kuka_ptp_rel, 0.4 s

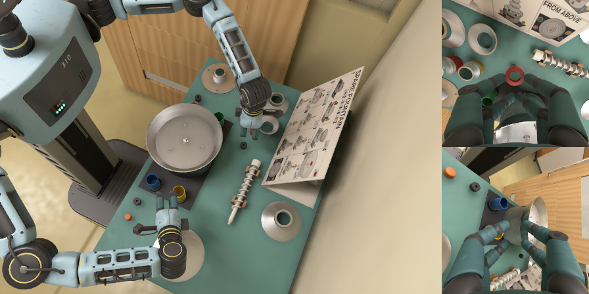R joints 60 39 -73 73 125 -90 -88, 426 -105 173, -53 65 -55, -16 56 82, 18, tips 19 -17 131, 19 17 131, -19 17 131, -19 -17 131. L joints 95 36 -114 77 -81 70 -31, 555 220 156, 1 0 -100, 35 -94 0, 28, tips 19 21 131, 19 -23 131, -19 -7 131, -19 7 131. Torso joints 736. Base. Camera 672 -285 1143, -16 38 -91, 91 42 1

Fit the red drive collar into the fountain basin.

R: PTP_REL {A1 -0.69, A2 2.18, A3 0.25, A4 1.40, A5 0.05, A6 -0.31, A7 0.18}
R: GRIP(17.9)
L: PTP_REL {A1 6.20, A2 5.02, A3 -0.44, A4 21.80, A5 -2.31, A6 1.42, A7 8.53}
L: GRIP(13.0)
